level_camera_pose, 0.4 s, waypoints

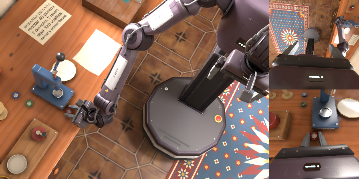R -84 1480 443, -66 68 31, 42 0 91, 29. L 365 804 325, 0 100 0, -87 0 50, 110. Camera 1497, 13 93 35, 99 -13 0
R479870361434568531542500591029 L591701331500600500413500550110

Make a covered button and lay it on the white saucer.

R479868361434568530541499591000
